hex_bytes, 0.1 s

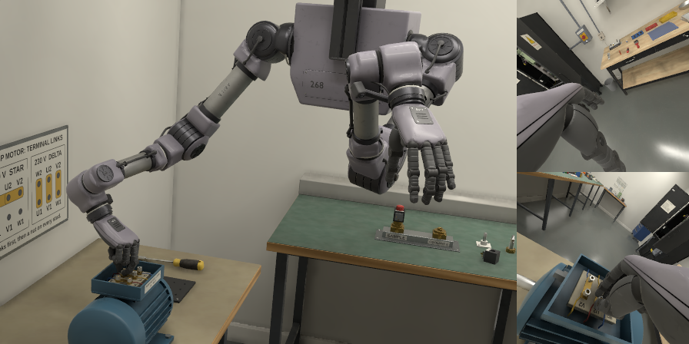R -289 669 1494, 1 100 0, 93 0 -37, 3, tips 15 38 125, 21 55 126, 5 56 125, -11 40 66, -27 38 59. L 271 284 1053, 0 100 0, -24 0 97, 96, tips 15 12 123, 26 -105 124, 5 -106 125, -16 -106 122, -40 -102 103. Base. Camera 883, 2 26 97, 100 -7 0

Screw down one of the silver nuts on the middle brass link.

8008008008087F58B9FFF800800800800800800800800800800800800800800800800800800800800800000800800800800800800800800800800800800800800800800800800
